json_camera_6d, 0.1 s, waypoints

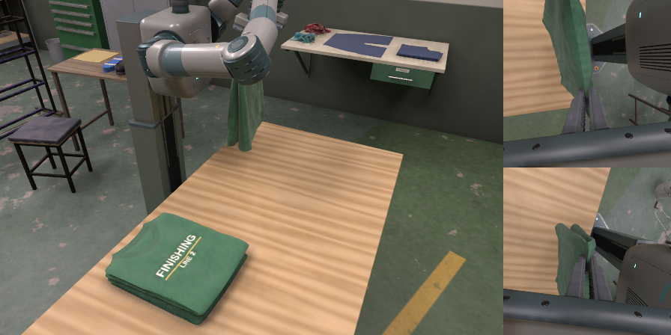R -34 -350 1281, -30 73 62, -90 -42 5, 8. L 21 -453 1431, -31 73 62, -90 -42 5, 8. Base. Camera 872, 1 -82 -57
{"right": {"position": [-0.034, -0.350, 1.281], "rotation": [-0.299, 0.541, -0.786, -0.905, -0.422, 0.053], "gripper": 0.008}, "left": {"position": [0.021, -0.453, 1.431], "rotation": [-0.296, 0.542, -0.786, -0.905, -0.423, 0.049], "gripper": 0.008}, "base": [0.000, 0.000, 0.000]}

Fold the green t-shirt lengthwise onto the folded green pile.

{"right": {"position": [-0.035, -0.350, 1.282], "rotation": [-0.297, 0.543, -0.786, -0.906, -0.421, 0.051], "gripper": 0.005}, "left": {"position": [0.020, -0.453, 1.431], "rotation": [-0.299, 0.543, -0.785, -0.905, -0.422, 0.052], "gripper": 0.005}, "base": [-0.017, -0.079, -0.022]}
